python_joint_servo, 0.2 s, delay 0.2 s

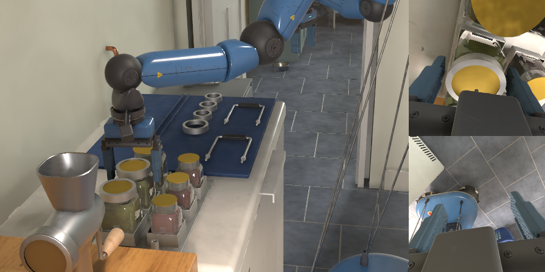R joints 18 15 88 0 -103 -18, 506 -351 85, 0 0 -100, 0 -100 0, 94. L joints 66 31 64 0 -95 -124, 304 707 91, 0 0 -100, -85 -53 0, 88. Torso joints 799. Base. Camera -558 1522 677, 58 -71 -40, -79 -62 -5
right.servo_j([0.309, 0.262, 1.538, 0.000, -1.801, -0.309])
right.gripper.move(0.094)
left.servo_j([1.144, 0.547, 1.114, 0.000, -1.660, -2.160])
left.gripper.move(0.088)
torso.move(0.799)
base.move(0.000, 0.000, 0.000)

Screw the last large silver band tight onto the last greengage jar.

left.servo_j([1.144, 0.546, 1.124, 0.000, -1.669, -2.160])
